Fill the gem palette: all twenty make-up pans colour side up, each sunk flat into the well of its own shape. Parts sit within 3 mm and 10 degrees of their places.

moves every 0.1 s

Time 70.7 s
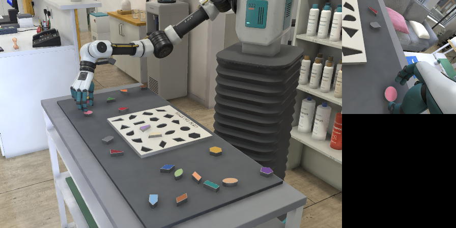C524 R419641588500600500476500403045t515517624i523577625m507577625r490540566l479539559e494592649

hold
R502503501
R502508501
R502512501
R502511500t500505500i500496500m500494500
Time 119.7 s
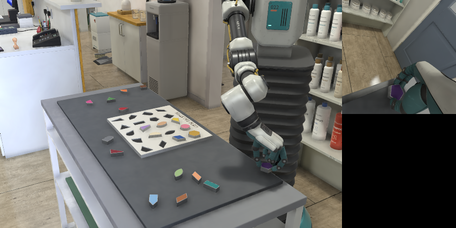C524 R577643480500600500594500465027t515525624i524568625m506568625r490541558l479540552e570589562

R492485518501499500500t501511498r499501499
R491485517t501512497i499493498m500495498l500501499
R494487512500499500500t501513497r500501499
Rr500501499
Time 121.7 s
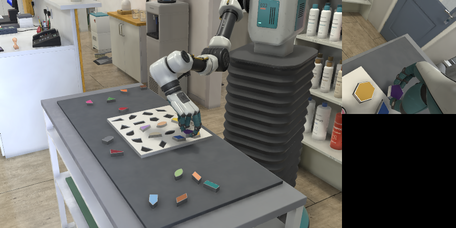C524 R517637526500600500570500429027t515526624i524567625m506568625r490543556l478542551e549595600

B492496426
B493496431
B493496437
Rt501513497 B493496445
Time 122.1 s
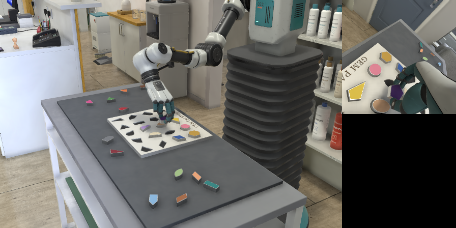C524 R497637553500600500554500416027t515526624i524567625m506568625r490543556l478542551e544595619

B495497455
B496498465
B497499475
B499499487
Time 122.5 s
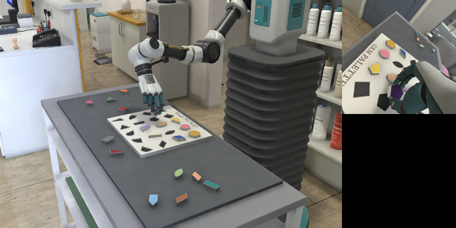C524 R489637569500600500544500410027t515526624i524567625m506568625r490543556l478542551e543595629

hold
hold
hold
hold
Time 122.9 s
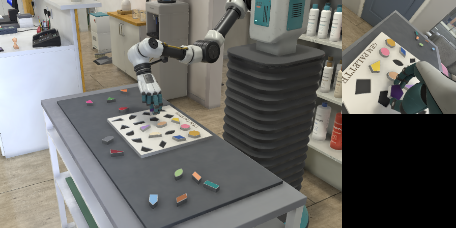C524 R488637570500600500543500410027t515526624i524567625m506568625r490543556l478542551e543595629

hold
R501501502500501500500
R501505504500502500500
R501509506500503501500
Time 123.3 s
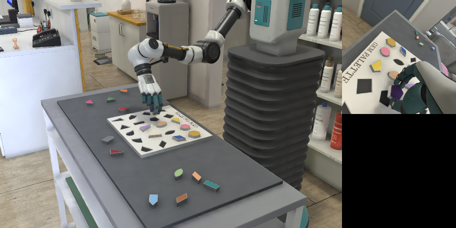C524 R489638571500600500542500409027t515526624i524567625m506568625r490543556l478542551e543596630

R501510506500503501500
R501511505
R501511502
R502509500
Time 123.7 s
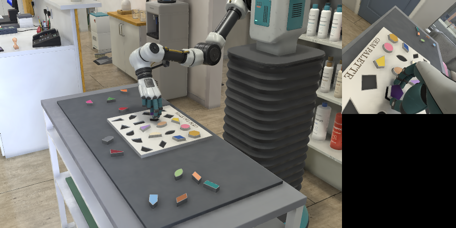C524 R488643572500600500540500408027t515526624i524567625m506568625r490543556l478542551e544599632

R502506499
R501503499
R501501500
hold
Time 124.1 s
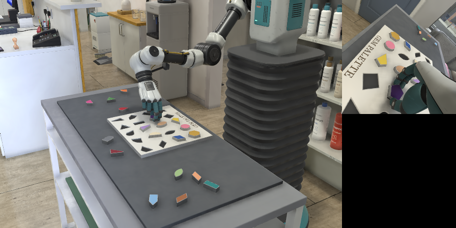C524 R488646572500600500540500408027t515526624i524567625m506568625r490543556l478542551e544599632

R501499500
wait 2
Rt500510498i500494499m500496499
R502498500t500503500i500498500m500499500
R502497500t500499500i500501500m500501500
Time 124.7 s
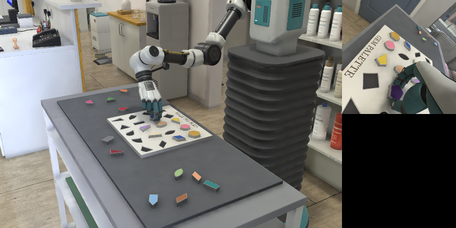C524 R489645572500600500540500408028t514524625i524568626m506568625r490543556l478542551e544599632

R501495500t500497500i499503500m500503500
R501490500t500496500i499505500m500504500
R501486501
R499484505r500498502l500499502
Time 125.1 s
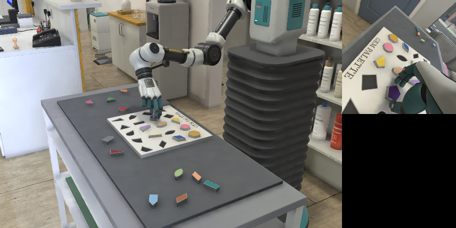C524 R488642573500600500540500408036t514521625i523573626m506572626r490543556l478542551e545599632

R496485512500501500500t501497500i500503500m500503500r500499504l500499503
R490488523500502500500r500497504l501498506
R486491533500503499500r500499505l500500504
R479492545500504500500r500500504l500500502
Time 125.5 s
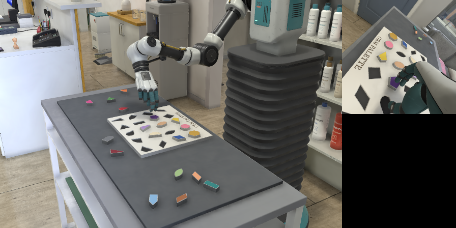C524 R484638583500600500537500407041t515518625i523575626m506575626r490540562l478540556e542601637

R476493552500504500500r500500504l500500502
R475494556500504500500r500500502
R474493557500504500500r500500502
R474494558501505500500r500500502l500500501
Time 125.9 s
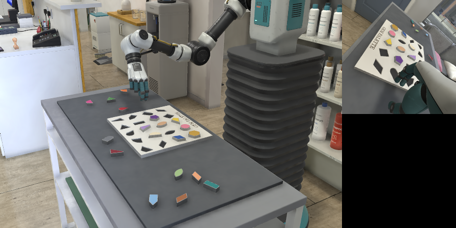C524 R473636606500600500531500405041t515518625i523575626m506575626r490541565l478540558e535603654

R474495557501505500500
R474497557500505500500l500500501
R474499557500504500500
R475501557500504500500
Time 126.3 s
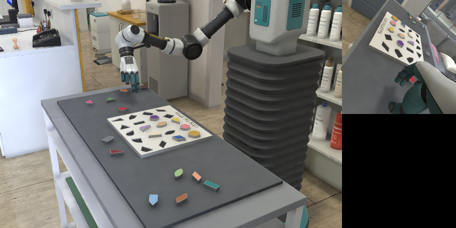C524 R462636629500600500525500403041t515518625i523575626m506575626r490540566l478540559e528601671

R475501556500504500500l501499501
R478502550500504500500
R481502542500504500500
R486504531
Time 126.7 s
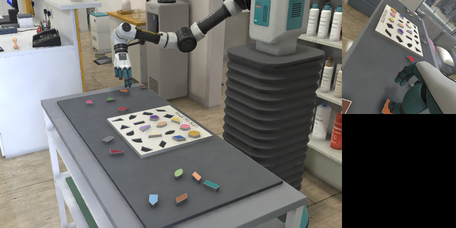C524 R453637648500600500520499402041t515518625i523575626m506575626r490540566l479539560e523595683

R492506521500502501500
R497508510
R500508504
R501504500501500500500
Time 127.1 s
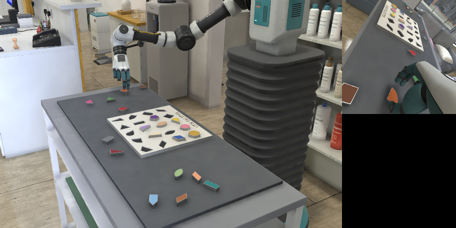C524 R451641652500600499519499402041t515518625i523575626m506575626r490540566l479539560e522593685

hold
hold
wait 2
R502504500
R503509500
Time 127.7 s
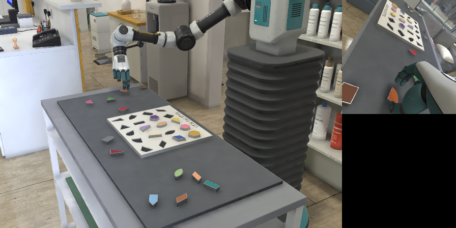C524 R451642652500600500519500402041t515518625i523575626m506575626r490540566l479539560e522593684

R502512500
R502512500t500505500i500494500m500494500
R501508499
R502504500t500505500i500494500m500494500
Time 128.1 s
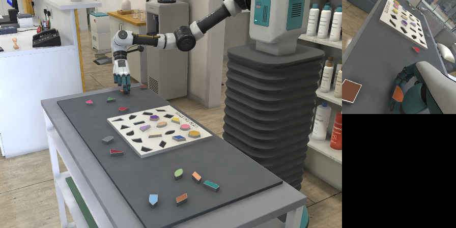C524 R452647652500600500519500402034t515522625i523571626m506571626r490540566l479539560e522593683

R501501500t500505500i500495500m500495500
Rt500505500
Rt500501499m500499499
Rt500506499i500496499m500497499r500500499l500500499
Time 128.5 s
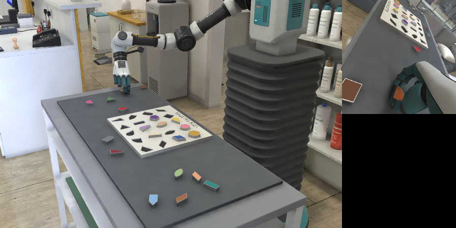C524 R451648652500600500519500402027t515524624i523567626m506567625r490540566l479539560e522593683

Rt500511497i500494498m500495498r500500497l500500497
Rt501514497i499494498m500493498l501500497
Rr500500497
Rt500511497m500492497r500500497l501501497
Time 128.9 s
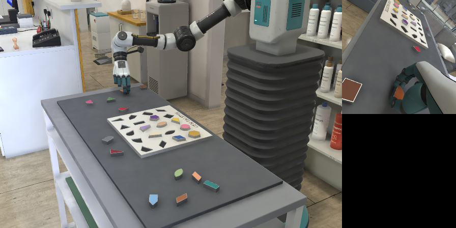C524 R451648653500600500519500402023t516527624i523563625m506567625r490540563l479539557e522593683

Rt499508498i500498500m500492498
R502498499r500500497l500500498
Rr500500497l500500498
Rt499508498i500499499m500493497l500500498
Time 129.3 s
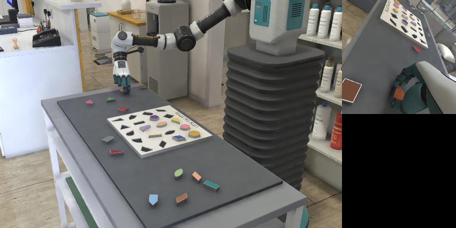C524 R451648652500600500519500402023t516527624i524563625m506567626r490540559l479540553e522593682

Rt499507499m500495498r500501497l500501498
Rt499506499i500501500
Rt499507499i500500501m500494498l500501499
R502496500t500508498m500493498r499501499l500501499
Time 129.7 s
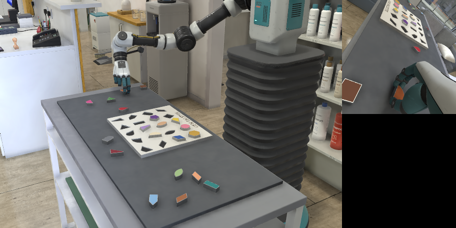C524 R451648652500600500519500402023t516526624i524563625m506567625r490541557l479541552e522593682

R502492500
R502487500t499506499m500495499r499502499
R502484500t499504499i500500499r500501501l500500501
R503483497t499503499i500501499m500496498r500500502l500500502
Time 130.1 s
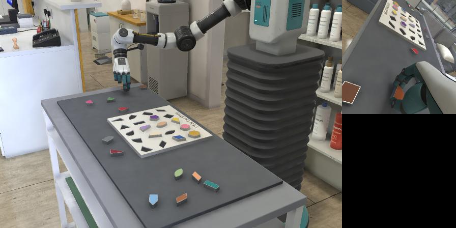C524 R452644652500600500519500402024t515526624i524563625m506568626r490542557l478541552e523593684

R505483491i500501500l501499502
R508485480m500495498r500499502l501499502
R512488469t500508498i499499500m500493498r500500501
R516491458t500509498r500501499l500501499
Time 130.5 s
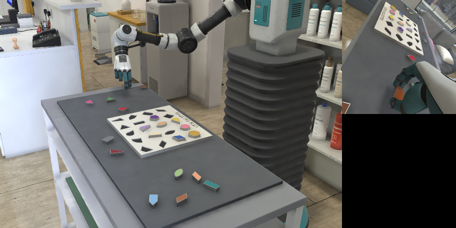C524 R455639644500600500519500402024t516526624i524564625m507567625r490542559l479540554e524596682

R519492448t500509498i499498499m500492497r500501498
R521493441r500501497l500501498
R522493439i500499500
R521493443t500509498l500500499
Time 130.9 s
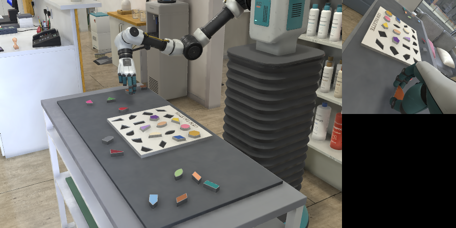C524 R462637620500600500518500402023t516527624i523563625m507567625r490543556l478542551e528601669

R520495448
R517497457
R513498466
R509499476
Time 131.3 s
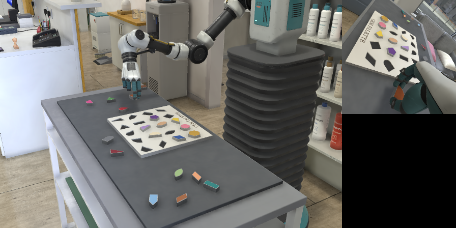C524 R468636604500600500519500402023t516527624i524563625m507567625r490543556l478542551e533602655

R507501484
R504501491
hold
hold
R502499500
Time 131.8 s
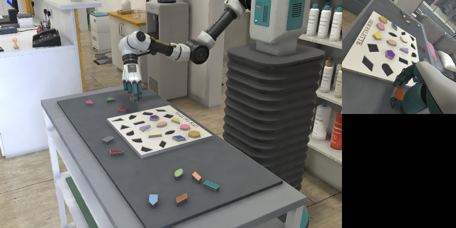C524 R469637601500600500519500402023t516527624i524563625m507567625r490543556l478542551e534602652

hold
hold
B504506502
B511517507
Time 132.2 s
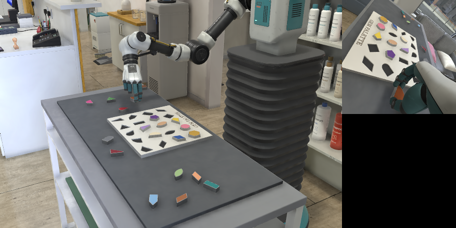C524 R469637600500600500519500402023t516527624i524563625m507567625r490543556l478542551e534602651

B518529511
B523539515
R501499495 B528547518
B531551520
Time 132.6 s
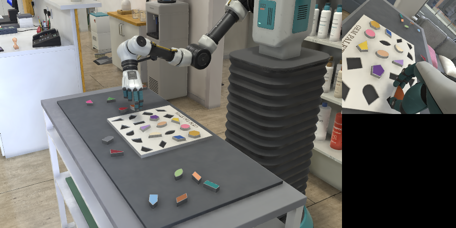C524 R472637574500600500523500403023t516527624i524563625m507567625r490543556l478542551e534602628

B531552520
B530550519
B527545518
B523537515
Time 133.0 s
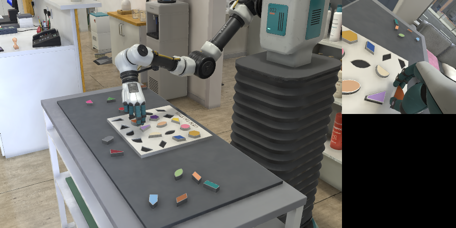C524 R476637540500600500529500404023t516527624i524563625m507567625r490543556l478542551e536602599

B516527511
B510516506
hold
hold
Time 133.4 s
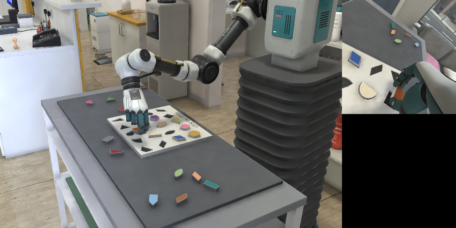C524 R479637528500600501531501405023t516527624i524563625m507567625r490543556l478542551e537602588

hold
hold
hold
hold
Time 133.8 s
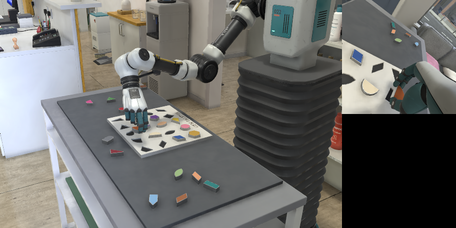C524 R478637529500600500531500405023t516527624i524563625m507567625r490543556l478542551e536602588

hold
hold
hold
hold
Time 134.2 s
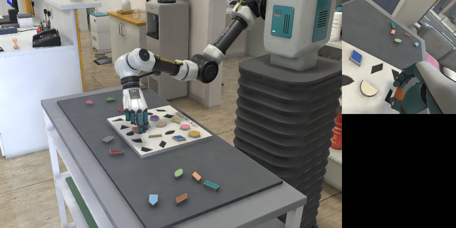C524 R478637529500600500531500405023t516527624i524563625m507567625r490543556l478542551e536602588

hold
R501501499
R501505499
R500508499
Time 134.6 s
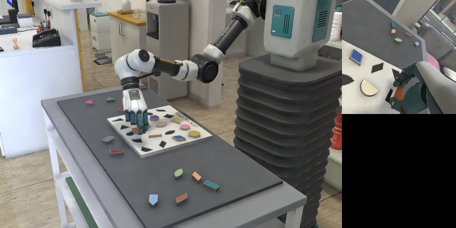C524 R478638529500600500531500405023t516527624i524563625m507567625r490543556l478542551e536602588

R500510499
R500511499
R501511499
R501508500
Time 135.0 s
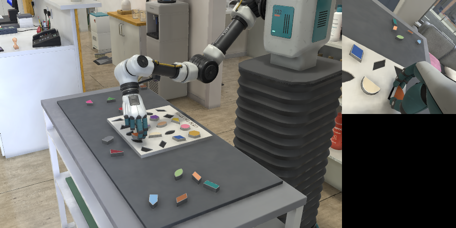C524 R478643528500600500531500405023t516527624i524563625m507567625r490543556l478542551e537602588

R502505500
R502503500
R501502500
hold
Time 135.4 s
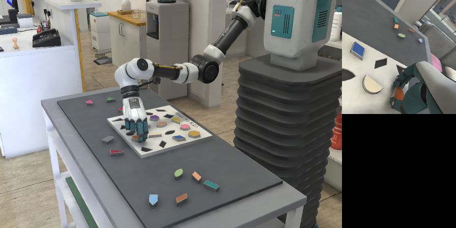C524 R478646528500600500531500405023t516527624i524563625m507567625r490543556l478542551e537602588

R501498500
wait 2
Rt500504499m500496499
R501497500t500501500i500499500m500499500
R501496500t500498500i500502500m500502500
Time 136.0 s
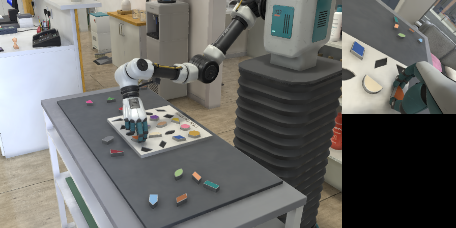C524 R478646528500600500531500405024t516526624i524563625m507567625r490543556l478542551e537602588

R501494500t500496500i500505500m500504500
R502490500t500496500i500505500m500504500
R501486499500501500500
R496484495500505500500t500499500i500504500r500499504l500500502
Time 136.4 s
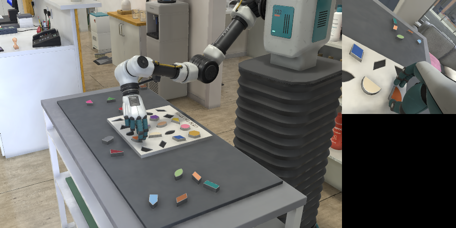C524 R478643528500600500530500405033t516522624i524568625m507572626r490543556l478542551e537602588

R489485488500511500500t499502500i500501500m500499499r500497510l501498508
R480488478500520500500i500501500m500498499r500498506l501498505
R471491470500529500500m500498500l500499503
R466492465500534501500r500500502l500500502
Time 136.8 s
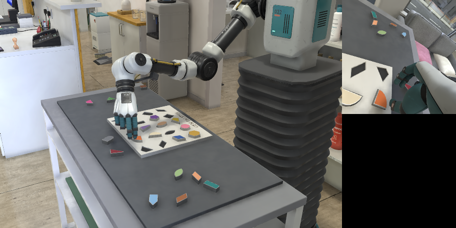C524 R470638521501600500505500400031t515523624i524570625m507570625r490540563l478540557e535597582

R465494464500535501500
R472499470500529501500
R480504479500520501500
R490508490500511501500
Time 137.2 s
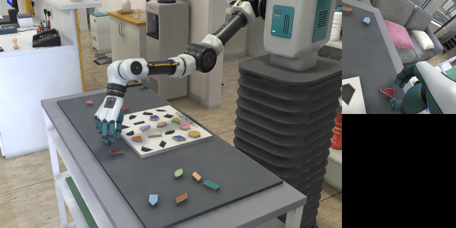C524 R458638509501600500467501406031t515524624i524570625m507570625r490540566l478540559e532586572

R497508496l501499501
R502506500
hold
hold
